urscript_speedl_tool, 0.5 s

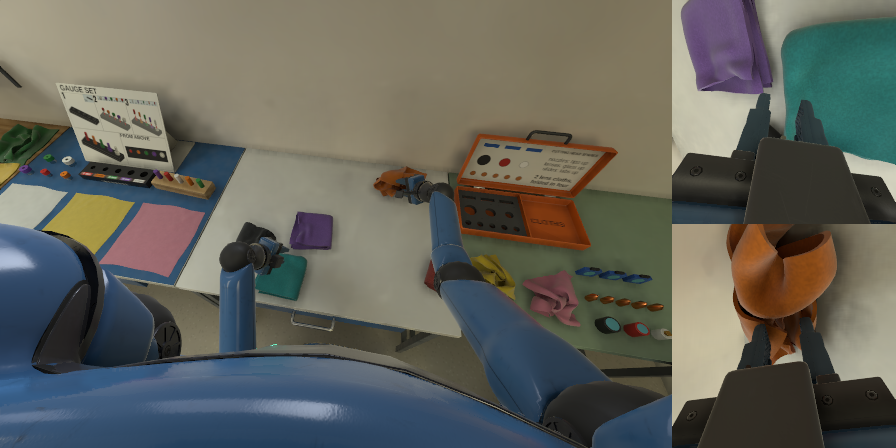R 251 747 638, -30 64 70, 25 77 -59, 33. L -171 723 337, 24 87 44, -41 50 -76, 29. Base. Head 10 58. Camera 1598, 0 85 53, 100 0 0

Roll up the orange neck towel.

speedl(in_tool([0.001, -0.012, 0.004, 0.00, 0.00, 0.00]), a=5) # right
rq_move(166) # right
speedl(in_tool([0.000, 0.000, 0.000, 0.00, 0.00, 0.00]), a=5) # left
rq_move(177) # left
set_base([0.000, 0.000, 0.000])
set_head([0.00, 0.00])
